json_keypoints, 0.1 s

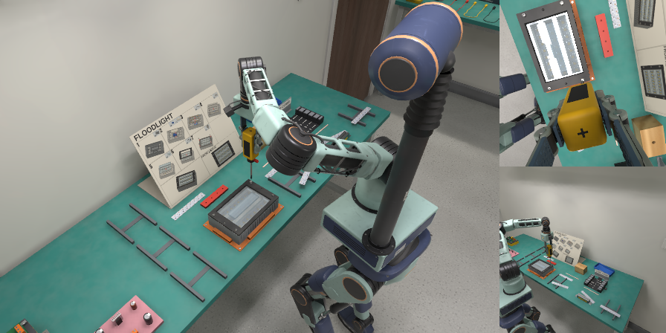R 426 168 243, -1 1 -100, 98 18 -1, 41. Base. Camera -361 816 1112, 56 -46 -69, -64 -77 -1
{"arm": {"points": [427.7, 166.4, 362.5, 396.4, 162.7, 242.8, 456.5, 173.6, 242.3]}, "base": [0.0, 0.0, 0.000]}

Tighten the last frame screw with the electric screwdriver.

{"arm": {"points": [426.9, 167.5, 363.9, 400.6, 164.3, 244.1, 451.2, 173.5, 243.8]}, "base": [0.1, -0.2, 0.000]}
